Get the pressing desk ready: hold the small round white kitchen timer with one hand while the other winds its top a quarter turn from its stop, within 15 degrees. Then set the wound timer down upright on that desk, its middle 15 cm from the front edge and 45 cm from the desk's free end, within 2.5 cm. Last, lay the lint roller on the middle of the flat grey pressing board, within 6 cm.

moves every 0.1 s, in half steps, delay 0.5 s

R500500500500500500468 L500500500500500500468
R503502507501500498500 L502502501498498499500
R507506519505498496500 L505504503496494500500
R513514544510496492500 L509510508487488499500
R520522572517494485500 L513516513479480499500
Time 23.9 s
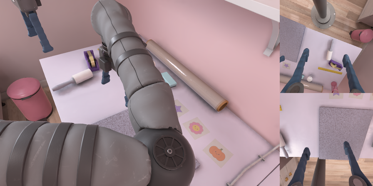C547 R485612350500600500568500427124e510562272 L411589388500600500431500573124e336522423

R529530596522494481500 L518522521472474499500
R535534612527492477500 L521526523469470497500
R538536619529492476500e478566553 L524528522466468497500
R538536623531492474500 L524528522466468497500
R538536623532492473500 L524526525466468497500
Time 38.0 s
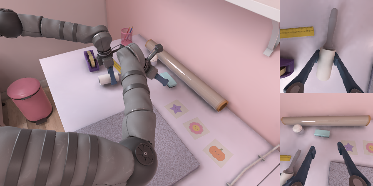C547 R527632396547574548572500430082e501590282 L470660418513599505539500408046e381578400

hold
L500500500500500500540
L500500500500500500540
L500500500500500500540
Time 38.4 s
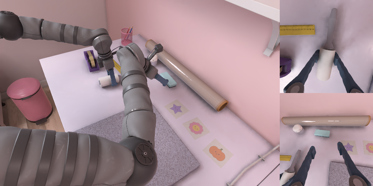C547 R527632396547574548572500430082e501590282 L469662418513599506543500410046e381579399

L500498500500500500540
L500498500500500500540
L500500500500500500525
hold
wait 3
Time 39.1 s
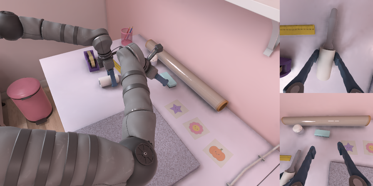C547 R527632396547574548572500430082e501590281 L469662418513599506543500410067e381579399

L500494500
L498488499
L496472500
L494456498
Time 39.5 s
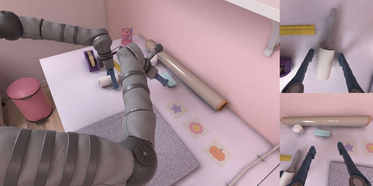C547 R527632396547574548572500430082e501590281 L469662418513599506543500410092e381579399

L487434499499502497500
L477414499499504494500
R493500500499502502500 L460406507499510487500e415470574
R481500504499504502500 L443410516496516476500
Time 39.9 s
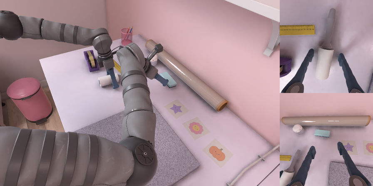C547 R527632396547574548572500430082e501590281 L469661418513599506543500410092e381579400

R454502509499506502500 L428428523496524469500
R423504513500510500500 L422444526495526463500
R397508517499514502500e475528550 L420456525495528463500
R380508521499516502500e467532567 L419460527496528462500
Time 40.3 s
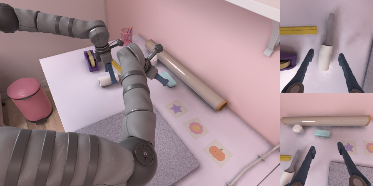C547 R527632396547574548572500430082e501590281 L467651418514599506542499409092e376574406

R371508524497518501500 L420460529496528462500
R369508523497518501500 L420460529494528461500
R367508522497518501500 L421460528494528461500
R367508522499518502500 L421462528494528461500
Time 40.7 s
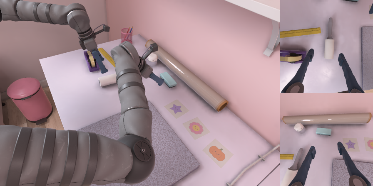C547 R520633397548574547569500428082e500592284 L456637421531595503530493405092e353573420

R366510524499518502500e416546587 L422460526496528462500
R368512525499518502500 L421460528496528462500
R371518527497518501500 L421460528496528462500
R372526530497518501500e384544578 L419460527496526462500
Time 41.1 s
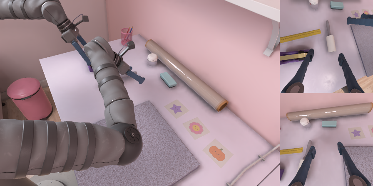C547 R498634401552575541562500421082e493598297 L442630426552585494511486402092e325578425

R399538533499516502500e404528562 L425462525496524465500
R442552532499512502500e443508542 L434466522497522467500
R484554528500508500500e481494523 L449474517497518475500
R509544520 L466482512497514482500
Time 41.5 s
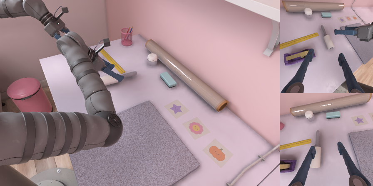C547 R475636405555576535553501415082e479607311 L428623430568571482491483402092e303581423

R511526512 L480488506498508489500
hold
hold
hold
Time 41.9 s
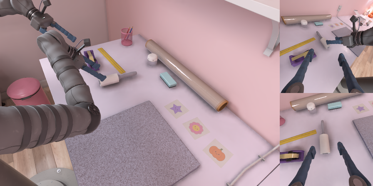C547 R456642410557577528544500410082e462613323 L415616435578555470473486405092e289583418

hold
R505508503 L500500500
R512518508
R525532513
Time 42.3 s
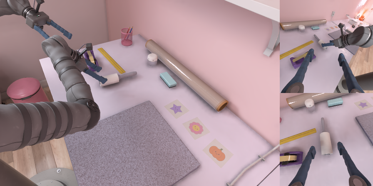C547 R458648413558577527543500409082e462611324 L410614436580547464466487407092e286584416

R533542516
R536546518
R533544519
R528536516502498501500
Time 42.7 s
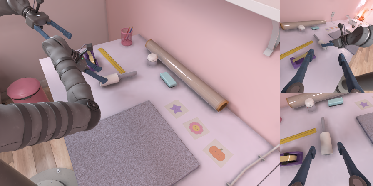C547 R458649413558577528543500410082e462611324 L410614436580547464466487407092e286584416

R523528512
R515520507
R508512505e508492503
hold
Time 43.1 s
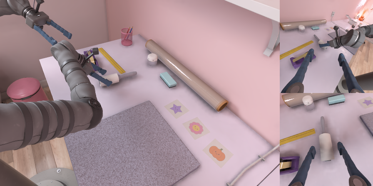C547 R463656416558577527543500409082e464609324 L410614436580547464466487407092e286584416

hold
hold
hold
R500500500499500502460
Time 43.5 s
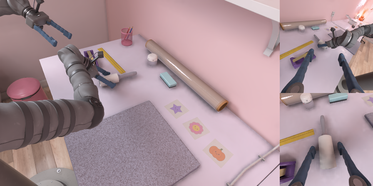C547 R467660418558577528543500410082e465608324 L410614436580547464466487407092e286584416

R500500500499500502460
R500500500500500500460
hold
R500502500500500500464
hold
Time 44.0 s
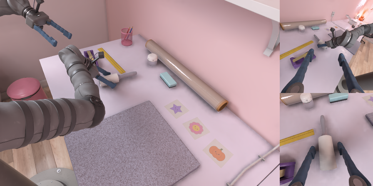C547 R468661418558577528543500410082e466607325 L410614436580547464466487407092e286584416

R500496500
R500484500
R502464508502500501500
R507442523507500504500
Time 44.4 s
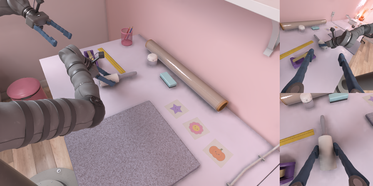C547 R468661418558577528543500410049e466607325 L410614436580547464466487407092e286584416

R514442549514500511500
R520456577523500519500e519462519
R526480597530500524500e518460521
R529496606533498526500
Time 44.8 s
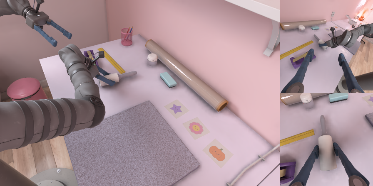C547 R468660418557577528543501410049e466607325 L410614436580547464466487407092e286584416

R530506609535498527500
R534510610535498527500
R540512604534498524500
R546512596531498522500
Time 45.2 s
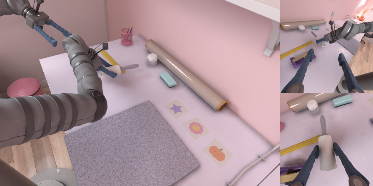C547 R470651428551579535542512410049e468603327 L410614436580547464466487407092e286584416

R548512581524500518500
R551510566519500512500
R547508549513500509500
R544506535
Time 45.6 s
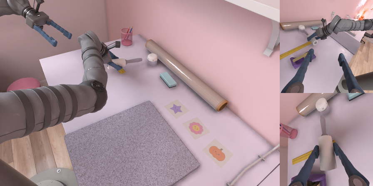C547 R476652447538578550538535415049e468598332 L410614436580548464466487407092e286584416

R533506523505500503500
R524504515
R513502509502502501500
hold
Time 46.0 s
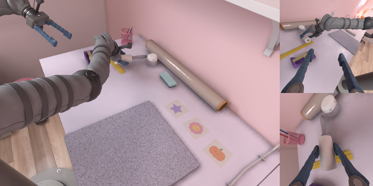C547 R484655461530574560534550421049e463593338 L410614437580548464466487407092e286584416

hold
hold
hold
R508498495
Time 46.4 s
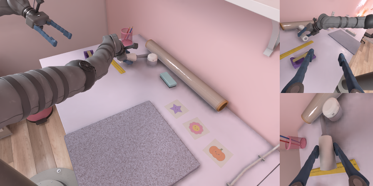C547 R490656465528573562533553422049e458589344 L410614436580548464466487407092e286584416

R514498492
R520498487502504501500
R519498489503508502500
R514498492506512502500
R510498495506516502500
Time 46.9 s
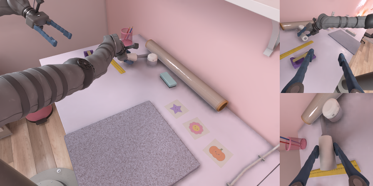C547 R490656465529573562532553422049e456588345 L410614437580547464466487407092e286584416

R508500495508520503500
R507498497508522503500e497500501
R507500497508522503500
R508498498508522503500
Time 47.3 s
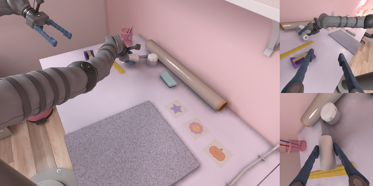C547 R493655463530572562530555422049e459589343 L410614436580547464466487407092e286584416

R508500495508522503500
R508500495509524501500
R509500494509524501500
R508498495509524501500
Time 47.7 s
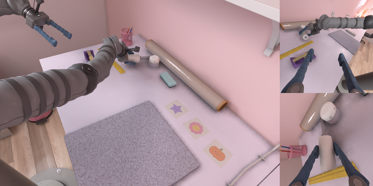C547 R495655463536570561519559421049e460590342 L410614436580547464466487407092e286584416

R508498495509522501500
R507498497507520500500
R508500495506518499500
R504498498506514499500
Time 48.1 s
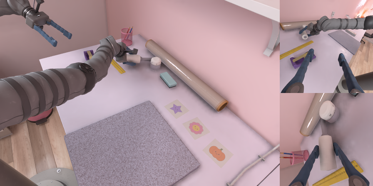C547 R496655462544568559508563422049e458590343 L410614436580547464466487407092e286584416

R502498497504512500500
R502500497504510500500
R504500498503508499500
hold
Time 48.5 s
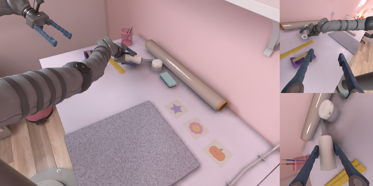C547 R498655461551565556497566425049e455591344 L410614436580547464466487407092e286584416

hold
R500498500500502500500
hold
hold
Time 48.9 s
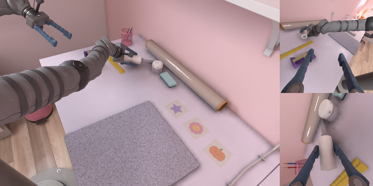C547 R498655461555564554492568428049e452590346 L410614436580547464466487407092e286584416

hold
R494498498498498499500
R488496497494496498500
R474492496488490497500
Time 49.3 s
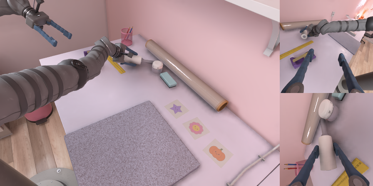C547 R498655461556564553491569428049e451590346 L410614436580547464466487407092e286584416

R462488492483486496500
R449486484475480494500
R443484473472476492500
R446486461467472488500e539520468
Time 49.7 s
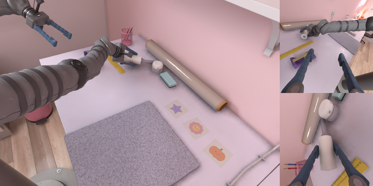C547 R498655460556564553491568428049e451590346 L410614436580547464466487407092e286584416

R452488448466470486500e543522463
R461494435466470483500e546524458
R467498425466470483500e545528452
R471498420467472481500e542526453
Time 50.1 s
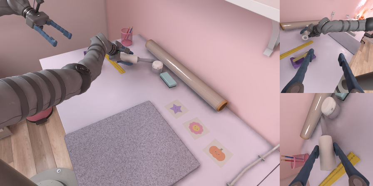C547 R491653459553568551500560420049e454592344 L410614436580547464466487407092e286584416

R472500418467472481500
R472498421467472481500
R474500422467472481500
R478504427469474482500
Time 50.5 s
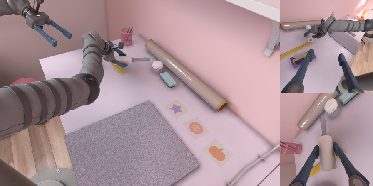C547 R483651449551573547520543412049e461596338 L410614436580547464466487407092e286584416

R479512432472478484500e519512470
R482526446477482488500
R486540458482486491500
R491548473487490494500
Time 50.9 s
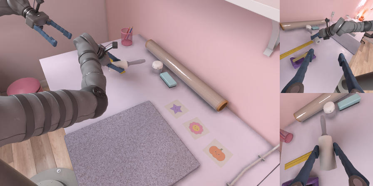C547 R478650435551575541540522411049e468601329 L410614436580547464466487407092e286584416

R495546485
R499536494
R500524500
hold
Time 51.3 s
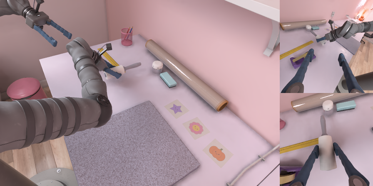C547 R474653424553576537553504415049e472604323 L410614436580547464466487407092e286584416

hold
hold
R498504499500500500540
R498504499500500500540
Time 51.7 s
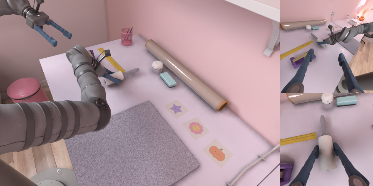C547 R474660421553577535556499417049e471606321 L410614436580547464466487407092e286584416

R498504499500500500540
R498504499499500502540
R498502499499500502540
R502498501500500500529
hold
R500500500
hold
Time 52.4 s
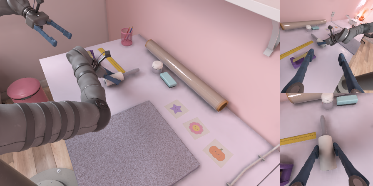C547 R473661421554577536556500417049e471607321 L410614436580547464466487407092e286584416

hold
R500496500
R500488500
R501474498
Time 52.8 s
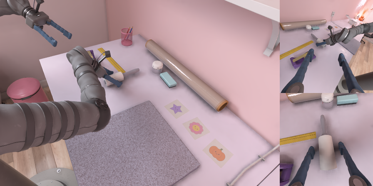C547 R473661421553577535556500417089e471607321 L410614436580547464466487407092e286584416

R499454497e513486501
R508436498501498498500 L504502498501500498500
R527418503502494497500 L509504494
R556418509506488494500 L522506483502500494500
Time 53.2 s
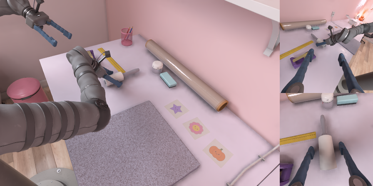C547 R473661421553577535556500417092e471607321 L410614436580547464466487407092e286584416

R586430517508480491500 L538508474501500491500
R611452523512474489500 L555514462500498486500
R625470527513470487500e571452448 L571516452500498481500
R628480530514470485500e565454446 L578518445501498477500
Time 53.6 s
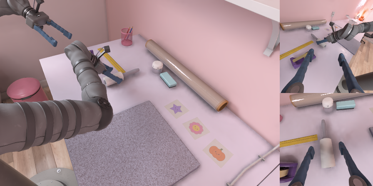C547 R474652421553576536556500417092e473605321 L410614436581547464466488407092e286584416

R630486531514470485500e554456452 L581518443502498475500
R627496536513472487500 L580520445502496478500
R623506545512474489500 L577518447502496478500
R605522551510478492500 L569516451500496481500
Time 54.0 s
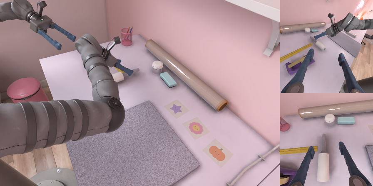C547 R489641424552571546566501425092e482598317 L417615432583542465466490407092e289588416

R583530555508486495500 L556512460501498484500
R554534549 L543510470500498488500
R530530538 L529506481501498491500
R517520522501498498500 L515506488
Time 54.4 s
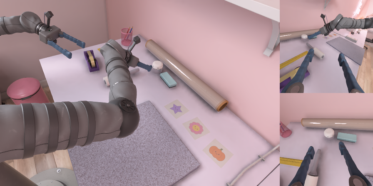C547 R509639429550564559577500436092e492591309 L430618423588532466465495406092e295598413

hold
hold
L500500500
hold
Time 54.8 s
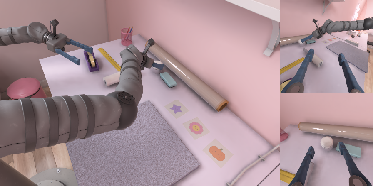C547 R526644439545560566583500444092e491589313 L441621415592523467467500406092e302606409

hold
hold
R506508509
R511518519
R520528532502502501500
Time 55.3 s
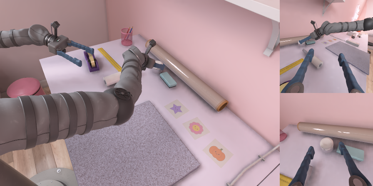C547 R527646441545559567583499444092e488589317 L443621414592521468467500406092e303608408

R525534539
R527532536
R521528530
R515518521
R509510515
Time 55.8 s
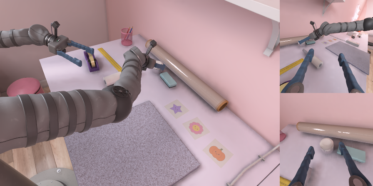C547 R528648443545559567583500444092e487589318 L443621414592521468467500406092e304608408

hold
R503502502
hold
hold
